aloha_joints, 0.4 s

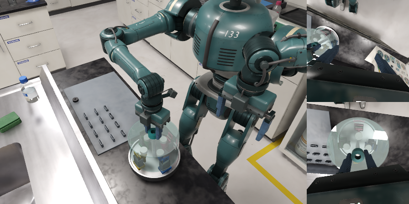R joints 87 14 -90 93 -93 89 -109, 431 10 164, 0 1 -100, -14 99 1, 37. L joints -22 126 40 125 125 -82 52, 334 249 325, 0 0 -100, 0 100 0, 110. Torso joints 465. Base. Camera 783 417 797, -49 -55 -67, -73 68 -3
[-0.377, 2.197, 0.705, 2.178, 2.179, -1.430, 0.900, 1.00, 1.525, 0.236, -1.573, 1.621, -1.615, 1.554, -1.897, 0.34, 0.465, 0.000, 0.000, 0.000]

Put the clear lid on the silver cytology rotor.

[-0.376, 2.196, 0.705, 2.179, 2.178, -1.430, 0.901, 1.00, 1.513, 0.236, -1.583, 1.620, -1.628, 1.542, -1.898, 0.00, 0.465, 0.000, 0.000, 0.000]
